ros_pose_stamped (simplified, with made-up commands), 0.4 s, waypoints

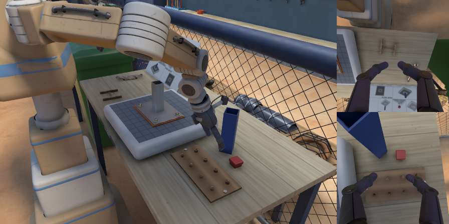R 464 -443 109, 37 -5 -93, -13 -99 0, 67, tips 0 -45 146, 0 39 147. L 291 303 260, 0 0 -100, -12 99 0, 20, tips 0 19 146, 0 -18 146. Base. Camera 21 -964 599, 40 77 -50, 89 -46 -1
right_pose: {position: {x: 0.4640, y: -0.4427, z: 0.1094}, orientation: {x: 0.979, y: -0.066, z: 0.192, w: 0.014}}
right_gripper: {position: 0.0667}
right_thumb: {thumb_x: 0.0000, thumb_y: -0.0447, thumb_z: 0.1462}
right_index: {index_x: 0.0000, index_y: 0.0386, index_z: 0.1467}
left_pose: {position: {x: 0.2909, y: 0.3025, z: 0.2601}, orientation: {x: -0.058, y: 0.998, z: 0.000, w: 0.001}}
left_gripper: {position: 0.0205}
left_thumb: {thumb_x: 0.0000, thumb_y: 0.0191, thumb_z: 0.1457}
left_index: {index_x: 0.0000, index_y: -0.0180, index_z: 0.1464}
base: {forward: 0.0000, left: 0.0000, turn_left: 0.000}

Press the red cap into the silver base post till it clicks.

right_pose: {position: {x: 0.5140, y: -0.4805, z: 0.0682}, orientation: {x: 0.966, y: -0.027, z: 0.256, w: 0.008}}
right_gripper: {position: 0.0513}
right_thumb: {thumb_x: 0.0000, thumb_y: -0.0368, thumb_z: 0.1452}
right_index: {index_x: 0.0000, index_y: 0.0268, index_z: 0.1447}
left_pose: {position: {x: 0.2909, y: 0.3024, z: 0.2601}, orientation: {x: -0.058, y: 0.998, z: 0.000, w: 0.001}}
left_thumb: {thumb_x: 0.0000, thumb_y: 0.0184, thumb_z: 0.1456}
left_index: {index_x: 0.0000, index_y: -0.0181, index_z: 0.1464}
